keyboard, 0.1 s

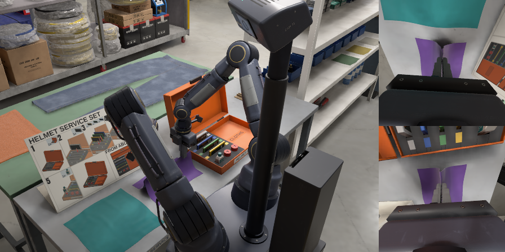R -25 896 1165, 0 100 0, 72 0 -69, 2. L -153 896 1033, 0 100 0, -72 0 69, 2. Base. Camera 976, 0 54 84, 100 0 0

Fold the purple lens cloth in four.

R> a6 r12 w5 x2 L> a5 r13 w5 z3
